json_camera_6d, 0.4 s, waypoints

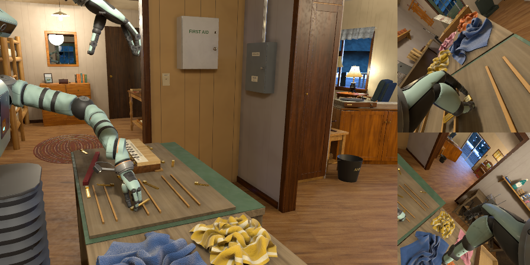R -194 -186 726, -2 97 23, 92 -8 39, 81, tips 13 -10 103, 18 89 104, 3 90 105. L -220 244 1050, -1 97 23, -74 -16 66, 10, tips 13 -23 104, 13 -56 105, 6 -37 63. Base. Camera 506, 1 -97 -23
{"right": {"position": [-0.194, -0.186, 0.726], "rotation": [-0.398, -0.216, 0.892, 0.917, -0.078, 0.391], "gripper": 0.081, "thumb": [0.013, -0.010, 0.103], "index": [0.018, 0.089, 0.104], "middle": [0.003, 0.090, 0.105]}, "left": {"position": [-0.220, 0.244, 1.050], "rotation": [-0.675, 0.162, -0.720, -0.738, -0.159, 0.656], "gripper": 0.010, "thumb": [0.013, -0.023, 0.104], "index": [0.013, -0.056, 0.105], "middle": [0.006, -0.037, 0.063]}, "base": [0.000, 0.000, 0.000]}

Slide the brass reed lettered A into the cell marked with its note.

{"right": {"position": [-0.194, -0.186, 0.726], "rotation": [-0.398, -0.215, 0.892, 0.917, -0.077, 0.391], "gripper": 0.081, "thumb": [0.013, -0.010, 0.103], "index": [0.018, 0.089, 0.104], "middle": [0.003, 0.090, 0.105]}, "left": {"position": [-0.220, 0.247, 1.051], "rotation": [-0.675, 0.161, -0.720, -0.738, -0.158, 0.656], "gripper": 0.004, "thumb": [0.013, -0.027, 0.104], "index": [0.014, -0.051, 0.105], "middle": [0.006, -0.037, 0.063]}, "base": [0.000, 0.000, 0.000]}
